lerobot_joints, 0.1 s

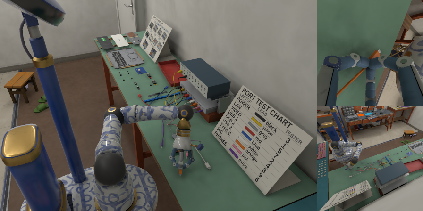R joints -83 97 -95 114 61 96 145, 364 78 830, -28 -47 -84, -96 6 28, 0, tips 0 -9 133, 4 3 131, -8 6 133. Torso joints 480. Base. Camera 28 -630 1722, 27 78 -57, 94 -34 -3
{"j1.pos": -82.7, "j2.pos": 96.6, "j3.pos": -94.8, "j4.pos": 113.9, "j5.pos": 61.1, "j6.pos": 95.8, "j7.pos": 144.9, "grip.pos": 0, "thumb_x.pos": 0.0, "thumb_y.pos": -9.3, "thumb_z.pos": 133.1, "index_x.pos": 4.5, "index_y.pos": 2.6, "index_z.pos": 131.2, "middle_x.pos": -8.1, "middle_y.pos": 5.8, "middle_z.pos": 133.3, "t1.pos": 479.5, "forward.pos": 0.0, "left.pos": 0.0, "turn_left.pos": 0.0}

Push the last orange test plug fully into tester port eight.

{"j1.pos": -82.9, "j2.pos": 95.4, "j3.pos": -97.4, "j4.pos": 111.7, "j5.pos": 58.6, "j6.pos": 97.2, "j7.pos": 143.4, "grip.pos": 0, "thumb_x.pos": 0.0, "thumb_y.pos": 2.1, "thumb_z.pos": 124.6, "index_x.pos": -8.4, "index_y.pos": -4.3, "index_z.pos": 120.2, "middle_x.pos": 7.0, "middle_y.pos": -4.2, "middle_z.pos": 119.3, "t1.pos": 479.6, "forward.pos": 0.0, "left.pos": 0.0, "turn_left.pos": 0.0}
